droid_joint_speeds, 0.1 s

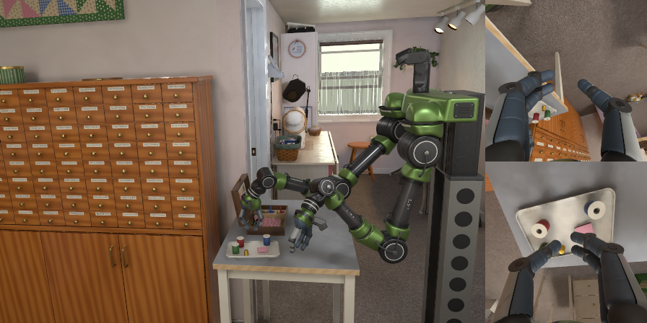R joints -25 44 67 -16 -74 -156, 715 48 908, 0 0 -100, -100 -1 0, 14, tips 0 -16 146, 12 15 147, -12 15 147. L joints 7 7 132 -29 -97 -138, 508 324 950, 26 0 -97, 49 86 13, 35, tips 0 27 145, 12 -25 146, -12 -25 147. Torso joints 548. Base. Camera 452 1677 1595, 17 -96 -23, -99 -17 -4

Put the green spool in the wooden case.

[0.00, 0.00, 0.00, 0.00, 0.00, 0.00, 0.88, 0.000, 0.000, 0.000, 0.000, 0.000, 0.000, 0.000, 0.000, 0.000, 0.00, 0.00, 0.00, 0.00, 0.00, 0.00, 0.72, 0.000, 0.000, 0.000, 0.000, 0.000, 0.000, 0.000, 0.000, 0.000, 0.000, 0.009, 0.045, 0.00]
